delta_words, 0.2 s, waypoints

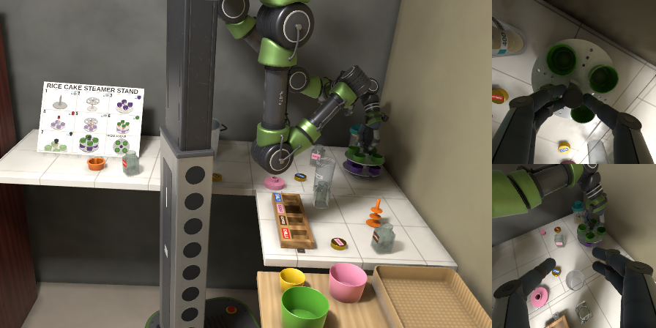R 364 461 1565, 30 64 71, 92 0 -39, 54, tips 0 -36 145, 12 35 147, -12 35 146. L 567 679 1787, 0 100 1, 40 1 -92, 22, tips 0 20 144, 12 -19 146, -12 -19 146. Base. Camera 1708, 3 41 91, 100 -8 0

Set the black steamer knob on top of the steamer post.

R right 1 open 1t500500500i500500500m500500500 L near 1 cw 18 close 15t500488496i500511497m500510497 B500500500
